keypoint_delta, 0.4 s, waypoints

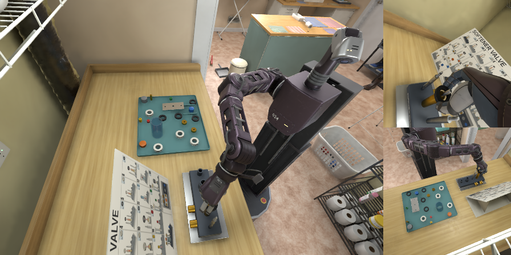R 114 577 187, 0 100 0, -66 0 -75, 35, tips 13 16 105, 20 64 105, 5 64 105, -9 36 47, -19 35 43. Base. Camera 723, 7 76 65, 100 -9 0

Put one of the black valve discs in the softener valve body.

R502542500488501489507501511t501512498i500494499m500494498r500500500l500500500 B500500500
